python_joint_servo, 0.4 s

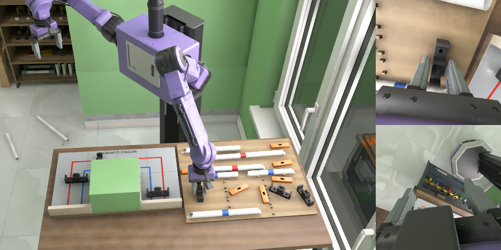R joints 155 66 57 115 74 133 -93, 384 -289 332, 0 0 -100, -100 0 0, 94. L joints 139 6 -46 124 62 -38 150, 305 493 35, 0 0 -100, 75 -67 0, 33. Torso joints 700. Base. Camera 1127 1106 1349, -55 -47 -69, -67 74 4
right.servo_j([2.710, 1.147, 0.988, 2.000, 1.295, 2.325, -1.631])
right.gripper.move(0.094)
left.servo_j([2.419, 0.103, -0.808, 2.164, 1.074, -0.659, 2.624])
left.gripper.move(0.033)
torso.move(0.700)
base.move(0.000, 0.000, 0.000)

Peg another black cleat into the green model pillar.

right.servo_j([2.709, 1.146, 0.989, 2.000, 1.295, 2.325, -1.631])
left.servo_j([2.416, 0.108, -0.806, 2.163, 1.075, -0.655, 2.620])
left.gripper.move(0.000)
